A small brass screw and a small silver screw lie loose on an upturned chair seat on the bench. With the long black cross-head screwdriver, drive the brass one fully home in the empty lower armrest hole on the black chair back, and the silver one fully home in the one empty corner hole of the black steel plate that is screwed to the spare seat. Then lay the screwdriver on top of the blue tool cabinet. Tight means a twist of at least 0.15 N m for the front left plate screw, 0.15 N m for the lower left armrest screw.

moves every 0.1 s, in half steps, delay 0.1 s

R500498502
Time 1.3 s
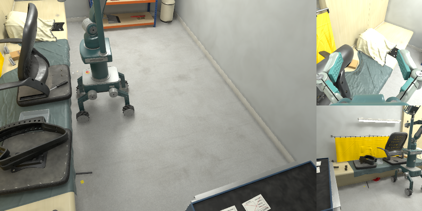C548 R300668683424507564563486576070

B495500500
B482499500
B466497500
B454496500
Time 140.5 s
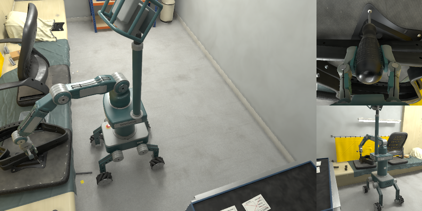C548 R319824419500600501419500442031

R500500502498580500500
R500500500500554500500
R500500500500522500500
hold
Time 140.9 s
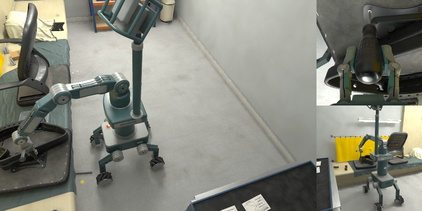C548 R319824419500600501401500485031

hold
R503490504
R503484504498492500500
R501486504498452500500
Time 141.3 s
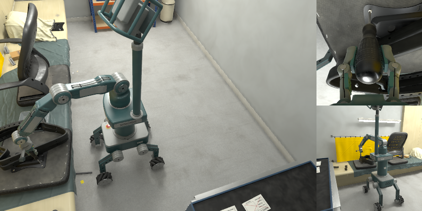C548 R319822419500600500401500483031

R503492504500410500500
R503496506500390500500
R501496504500386500500
R501496504500386500500
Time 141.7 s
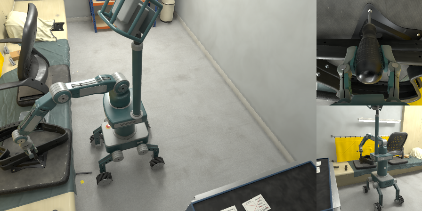C548 R320822420499600500431500428031

R501494504500386500500
R501494504500386500500
R498496502500386500500
R500496498502386500500
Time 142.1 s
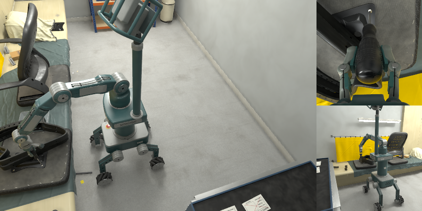C548 R319822420499600500509500400031

R500496500502384500500
R496496503500386498500
R496496503500386498500
R500496500500386500500
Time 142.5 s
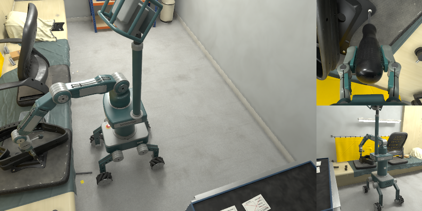C548 R319822420500600501587500450031

R500496498500384500500
R500496500500384500500
R502496500500384500500
R502494500500386500500
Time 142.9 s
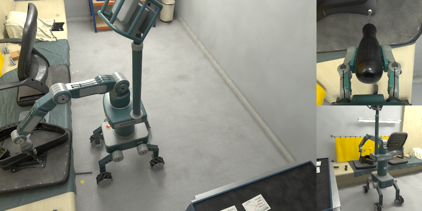C548 R319822420499600501597500523031

R498494500500386498500
R498496500500386498500
R504498499500384500500
R504496501498384500500
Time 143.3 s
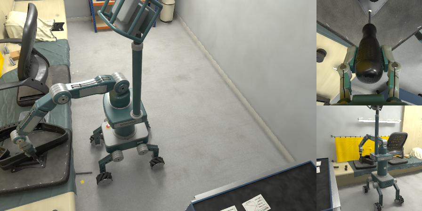C548 R318822419500600501546499589031

R504494499500394500500
R502494502500432500500
R502496502500474500500
hold
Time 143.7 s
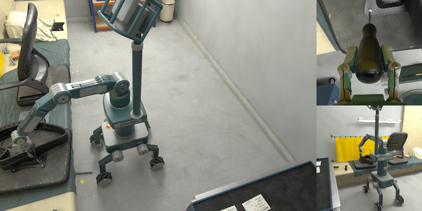C548 R319822419499600501486499599031

hold
R500504502
R500510502
R500508502
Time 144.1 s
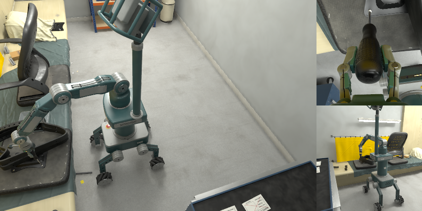C548 R319824419499600501486499599031

hold
hold
R501500504498548500500
R501500504498594500500
